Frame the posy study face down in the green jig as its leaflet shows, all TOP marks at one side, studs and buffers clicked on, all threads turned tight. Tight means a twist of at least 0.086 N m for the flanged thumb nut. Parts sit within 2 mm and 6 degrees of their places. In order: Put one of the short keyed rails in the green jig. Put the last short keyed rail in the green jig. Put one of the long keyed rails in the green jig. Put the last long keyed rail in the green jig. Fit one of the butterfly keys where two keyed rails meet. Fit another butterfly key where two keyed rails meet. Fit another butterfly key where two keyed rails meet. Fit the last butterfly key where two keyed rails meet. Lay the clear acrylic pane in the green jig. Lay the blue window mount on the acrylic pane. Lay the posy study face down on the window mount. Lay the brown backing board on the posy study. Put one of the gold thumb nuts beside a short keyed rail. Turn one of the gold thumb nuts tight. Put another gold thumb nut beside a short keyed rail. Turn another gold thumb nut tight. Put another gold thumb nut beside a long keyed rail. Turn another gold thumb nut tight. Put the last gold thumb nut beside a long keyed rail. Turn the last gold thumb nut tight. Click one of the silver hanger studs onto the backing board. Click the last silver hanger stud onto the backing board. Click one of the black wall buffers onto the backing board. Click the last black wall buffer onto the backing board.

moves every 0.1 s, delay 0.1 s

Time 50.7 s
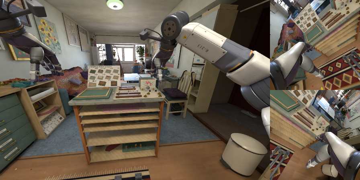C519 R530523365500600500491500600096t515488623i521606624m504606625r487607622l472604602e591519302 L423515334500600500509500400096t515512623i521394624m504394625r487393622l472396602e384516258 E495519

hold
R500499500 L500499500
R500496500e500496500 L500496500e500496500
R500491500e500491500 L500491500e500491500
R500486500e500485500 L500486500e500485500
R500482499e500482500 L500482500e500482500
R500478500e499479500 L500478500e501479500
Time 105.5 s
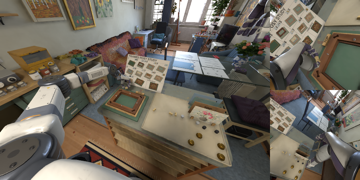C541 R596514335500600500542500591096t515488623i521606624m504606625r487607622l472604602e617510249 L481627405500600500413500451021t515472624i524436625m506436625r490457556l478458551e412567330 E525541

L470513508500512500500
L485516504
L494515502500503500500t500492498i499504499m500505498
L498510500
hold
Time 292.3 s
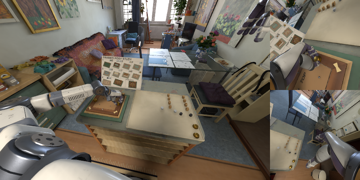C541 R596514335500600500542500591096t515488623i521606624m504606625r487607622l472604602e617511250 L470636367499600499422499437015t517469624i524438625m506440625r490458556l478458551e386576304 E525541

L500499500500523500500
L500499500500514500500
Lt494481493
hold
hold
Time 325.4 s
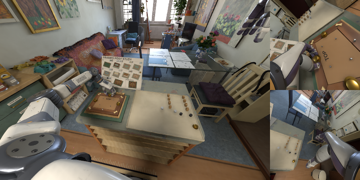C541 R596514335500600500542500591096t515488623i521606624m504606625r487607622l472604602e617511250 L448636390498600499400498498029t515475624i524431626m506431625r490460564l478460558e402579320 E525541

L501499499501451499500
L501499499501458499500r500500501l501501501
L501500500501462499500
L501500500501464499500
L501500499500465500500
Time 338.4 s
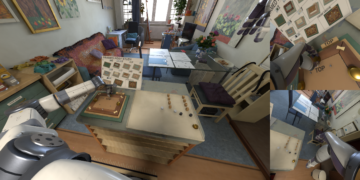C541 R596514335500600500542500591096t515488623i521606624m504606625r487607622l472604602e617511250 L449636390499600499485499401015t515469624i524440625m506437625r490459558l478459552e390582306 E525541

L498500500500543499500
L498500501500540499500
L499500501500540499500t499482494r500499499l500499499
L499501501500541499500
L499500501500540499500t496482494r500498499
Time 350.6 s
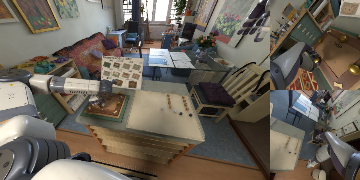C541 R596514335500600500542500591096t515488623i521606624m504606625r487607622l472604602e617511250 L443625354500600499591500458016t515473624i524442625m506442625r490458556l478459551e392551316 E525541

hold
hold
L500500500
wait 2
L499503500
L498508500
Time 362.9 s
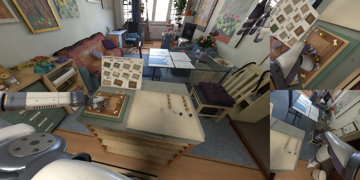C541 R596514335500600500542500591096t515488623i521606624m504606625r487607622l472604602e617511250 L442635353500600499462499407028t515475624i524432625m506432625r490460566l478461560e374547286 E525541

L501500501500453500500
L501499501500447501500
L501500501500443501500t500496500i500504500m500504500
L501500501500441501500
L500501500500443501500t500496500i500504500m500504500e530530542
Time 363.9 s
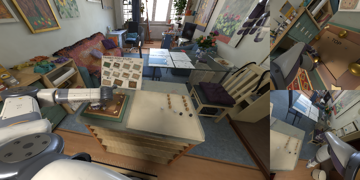C541 R596514335500600500542500591096t515488623i521606624m504606625r487607622l472604602e617511250 L442635353500600501591500458020t515472624i524438626m506437626r490460566l478461560e391568312 E525541

Lt501487497i499505498m500506497r500500497
Ll501499497
Lt501488497i499507498m500506498r500500497
L500500500499504500500r500500497l501500498
L500500500499517500500l500500498
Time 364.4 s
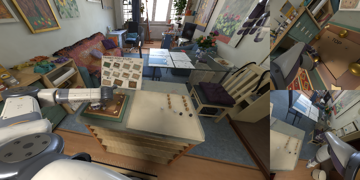C541 R596514335500600500542500591096t515488623i521606624m504606625r487607622l472604602e617511250 L442635353500600500591500458016t515469624i524438625m507437625r490460562l479460556e391569312 E525541

L500500500500532500500m499507498r500500497l500500498
L499500499500545499500t501487497l500500498
L499501499500554499500t501487496r500499497l500499498
L499501499500558500500m500506497l500499498
L499500499500559500500r500499498l500499498
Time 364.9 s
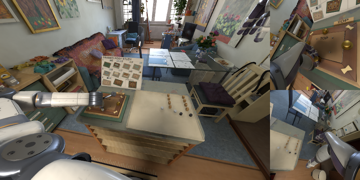C541 R596514335500600500542500591096t515488623i521606624m504606625r487607622l472604602e617511250 L442635353500600499543499409016t515469624i524438625m506438625r490459558l478459553e382561302 E525541

L499501499500556499500
L499501499500552499500
L499500500500541499500i498507498r500499499l500499499e496479486
L499500500500530499500
L499501500500524499500e502485501
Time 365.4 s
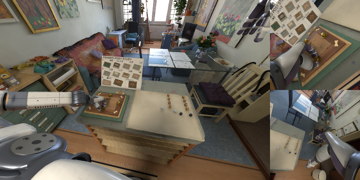C541 R596514335500600500542500591096t515488623i521606624m504606625r487607622l472604602e617511250 L442635353499600499463499407016t515469624i524438625m506437625r490458557l478459551e375547287 E525541

L499501500500522499500
L499501500500522499500
L499500500500521500500e505491508
L499500501500521500500
L499501501500521500500
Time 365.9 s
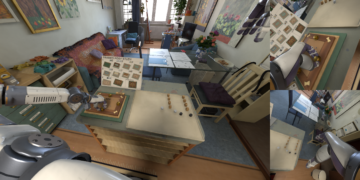C541 R596514335500600500542500591096t515488623i521606624m504606625r487607622l472604602e617511250 L442635353500600500429500430016t515469624i524437626m506437625r490458556l478458551e376542288 E525541

L499501501500521499500t500488496i499508497r500499499
L499500500500521499500
L499500501499523500500
L500501501499534500500
L500500501500547500500
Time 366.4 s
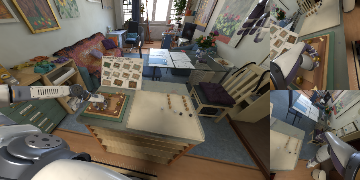C541 R596514335500600500542500591096t515488623i521606624m504606625r487607622l472604602e617511250 L442636353500600499406500466016t515469624i524438625m506437625r490457555l478458551e376546290 E525541

L500500501500555500500
L500500501500558500500
L500500501499552500500
L500500501499542500500t500489497i499506498m500506498
L500500501500526501500t500496499i500503499m500502499
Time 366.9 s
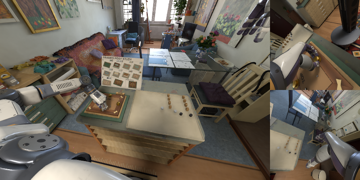C541 R596514335500600500542500591096t515488623i521606624m504606625r487607622l472604602e617511250 L442636353501600500415501553016t515469624i524438625m506437625r490457555l478458551e382564302 E525541

L500500501500511501500t500501500i500499500m500499500
Lt500503500i500497500m500497500
L500500500t500504500i500496500m500496500
Li500497500
Li500497500m500497500r500501501l500501501
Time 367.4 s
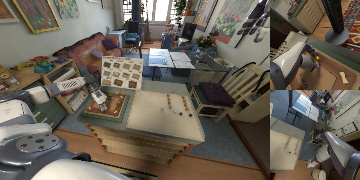C541 R596514335500600500542500591096t515488623i521606624m504606625r487607622l472604602e617511250 L442636353500600500425500566023t515473624i524434625m506434625r490457555l478458551e386568306 E525541

Lt500501500r500501502l501503503
Lt500501500r500501505l501502506
L500500500500489500500r500501504l501501504
L500500500500475500500t500501500i499499500r500501507l500500502
L499500499500459500500l500500502
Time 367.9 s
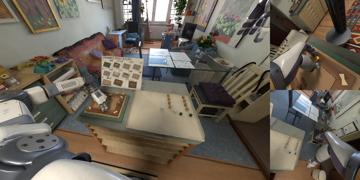C541 R596515335500600500542500591096t515488623i521606624m504606625r487607622l472604602e617511250 L442636353500600500418500558027t515474624i524432625m506432625r490459560l479460556e385568305 E525541

L499500499500449500500r500501504
L499499499500445500500
L500499499500447500500r500500501l500500502
L501499499501455500500
L501500500501467499500
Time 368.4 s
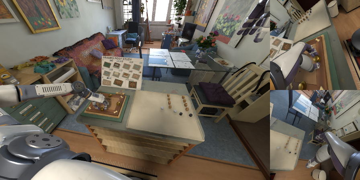C541 R596514335500600500542500591096t515488623i521606624m504606625r487607622l472604602e617511250 L442636353499600499403499475028t514475624i523431625m506432625r490460566l478461558e377550293 E525541

L501500500501477499500
L500500500500481500500
L500500500500482500500
L500500500500482500500
L500500499500482500500
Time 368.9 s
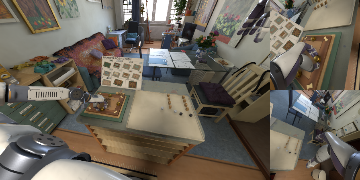C541 R596514335500600500542500591096t515488623i521606624m504606625r487607622l472604602e617511250 L442636353500600499419499441028t514475624i523431625m506432625r490460566l478460559e377541290 E525541

L501500499500482500500
L501500500500482500500
L500500500500481500500
L500500501500481500500
L500500501501481500500
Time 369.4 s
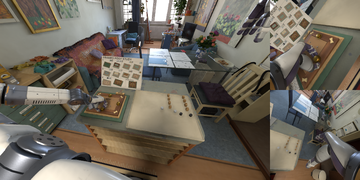C541 R596514335500600500542500591096t515488623i521606624m504606625r487607622l472604602e617511250 L442636353500600499444499417028t514475624i523431625m506432625r490460566l478460559e377540289 E525541

L500500500501481500500
L500500500500471500500
L501500500500458500500
L501499501500448500500
L501500501500443501500
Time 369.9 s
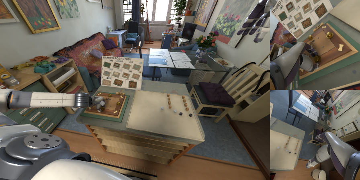C541 R596514335500600500542500591096t515488623i521606624m504606625r487607622l472604602e617511250 L442636353501600500495500400028t514475624i523431625m506432625r490460566l478460559e376547290 E525541

L501500501500442501500t501497500i500504500m500504500
L501501500499441501500
L500501499499446501500m500504500
L501501499499455501500t500502500i500504500m500504500
L500501499499469501500m500504500
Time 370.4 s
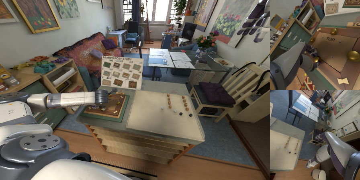C541 R596514335500600500542500591096t515488623i521606624m504606625r487607622l472604602e617511250 L442635353501600501580500440022t515472624i523435625m506436625r490460566l478460559e386570305 E525541

L500501499499484501500i500504500m500504500
Li500504500m500499500
L501500499499500500500t500499500i500499500m500501499
Lt501494499i500501499m500503498r500500499l501500500
Lt501489498i499504498m500506498r500500497l501500498
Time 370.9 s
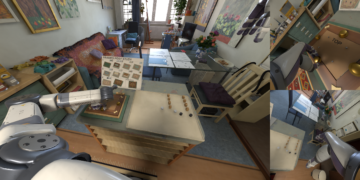C541 R596514335500600500542500591096t515488623i521606624m504606625r487607622l472604602e617511250 L442635353500600500591500458022t515474624i524437625m506437625r490460566l478460559e391577309 E525541

Lt501487497i499506498m500507497
L500500499500503500500r500500497l501500497
L500500499500515500500i499507498m500508497r500500497
L500500500500530500500l500500498
L500500500500544500500r499500497l500500498
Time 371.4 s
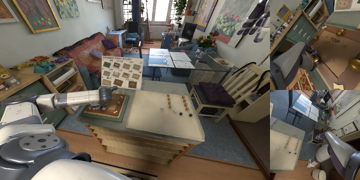C541 R596515335500600500542500591096t515488623i521606624m504606625r487607622l472604602e617511250 L442636353500600500584500446016t516470623i524438625m506439625r491460562l479460556e389575308 E525541

L500500499500554499500l500500498
L500500499500558499500i499506499r500499497l500499498
L500500499500558499500
L500500499500557499500m499506498r500499498l500499498
L500501498500554499500
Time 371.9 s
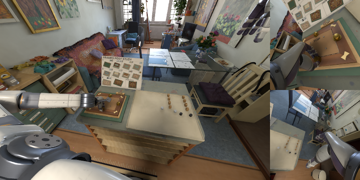C541 R596514335500600500542500591096t515488623i521606624m504606625r487607622l472604602e617511250 L442636353500600499514499401016t516470623i524439625m506439625r490459558l479459553e378553294 E525541

L499500499500542499500e498479487
L499500499500529499500r500499499l500499499
L499500499500521499500
L499501499500519500500
L499501499499519500500t499491497m500507497r499499499
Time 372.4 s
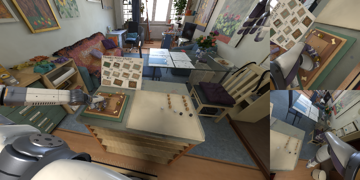C541 R596514335500600500542500591096t515488623i521606624m504606625r487607622l472604602e617511250 L442635353500600500446500416016t516470623i524438626m505439625r490458556l478458551e376541288 E525541

L499501499499519500500
L499501500499518500500
L499501500500516500500
L498500500500516499500
L498500500499517499500
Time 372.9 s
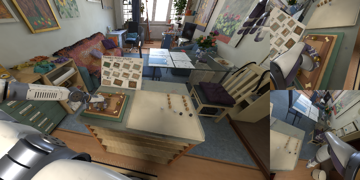C541 R596514335500600500542500591096t515488623i521606624m504606625r487607622l472604602e617511250 L442635353499600500422500437016t515470623i524438625m505439625r490457556l478458551e378537291 E525541

L499501500499517500500
L499501500499517500500
L499500500499519500500
L499501500499532500500
L499501500500548500500
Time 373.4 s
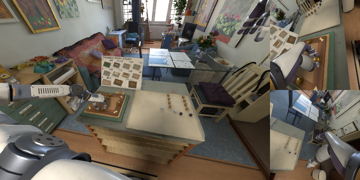C541 R596514335500600500542500591096t515488623i521606624m504606625r487607622l472604602e617511250 L442635353500600500408500461016t516470623i524438626m505439625r490457556l478458551e377545291 E525541

L499500500499557499500
L499500501499558499500
L499500501499551500500
L499500501499541501500t499493498i499506498m500506498
L500500501499524501500t500497499i500502499m500502499
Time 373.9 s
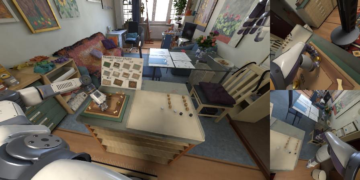C541 R596514335500600500542500591096t515488623i521606624m504606625r487607622l472604602e617511250 L442635353501600500416501555016t516470623i524438625m505439625r490457556l478458551e382565302 E525541

Lt500501500i500499500m500499500
L499500501500502501500t500503500i500497500m500497500
L499500500t499504500i500496500m500496500
Lt500503500
Lt500499500
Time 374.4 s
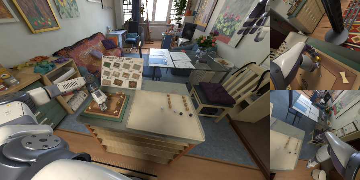C541 R596514335500600500542500591096t515488623i521606624m504606625r487607622l472604602e617511250 L442635354500600500425500566024t516474623i524435625m505435625r490457556l478458551e386570306 E525541

Lt500500501i500497500m500497500r500502503l500500502
L500500500500498500500r500502506l501502505
L500500500500487500500t499502501m501498500r500501505l501503505
L500500500500473500500m501499500r500500503l501502505
L500500499500458500500r500500502l500500503
L500500499500448500500r500500502l500500502
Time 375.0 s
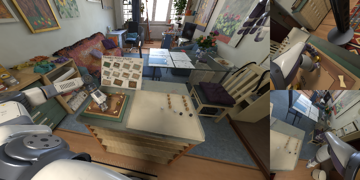C541 R596514335500600500542500591096t515488623i521606624m504606625r487607622l472604602e617511250 L442635353500600500414500552028t515475624i524431625m506432625r490459561l479461556e383567303 E525541

L499499499500443500500r500500502l500500502
L500499499501443500500r500500502
L500499499501456499500r500500502
L501500499501472499500r500500502
L500501500500482499500
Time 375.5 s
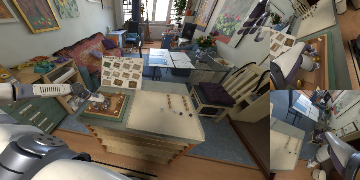C541 R596514335500600500542500591096t515488623i521606624m504606625r487607622l472604602e617511250 L442635353499600499406499465029t515475624i524431625m506431625r490459565l478461559e377545292 E525541

L500501500500485500500
L500500500500486500500e501490499
L500499500500485500500
L500499500501485500500
L501500499500485500500
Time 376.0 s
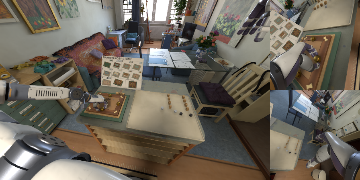C541 R596514335500600500542500591096t515488623i521606624m504606625r487607622l472604602e617511250 L442636353500600499420499439029t515475624i524431625m506431625r490459566l478461559e378539291 E525541

L501500499500484500500
L500500500500483500500
L500500501500483500500
L500500501500483500500
L500500500500482500500
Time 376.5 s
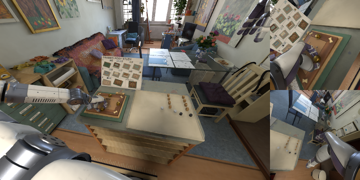C541 R596514335500600500542500591096t515488623i521606624m504606625r487607622l472604602e617511250 L442636353500600499440499420029t515475624i524431625m506431625r490459566l478461559e378538290 E525541

L500500500500482500500
L501500500500478500500
L501500500500465501500
L501500501500451501500
L501500501501443500500
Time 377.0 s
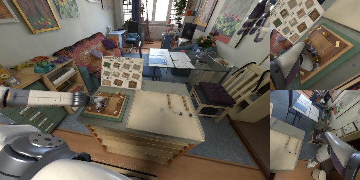C541 R596514335500600500542500591096t515488623i521606624m504606625r487607622l472604602e617511250 L442636353500600499477499403029t515475624i524431625m506431625r490459566l478461559e376545290 E525541

L501500501500441500500t500495500i500505500m500505500
L500501500500440501500
L500501500499442501500t500495500i500505500m500505500
L501501499499451501500t501500500i500505500m500505500
L501500499499463501500i500505500m500505500
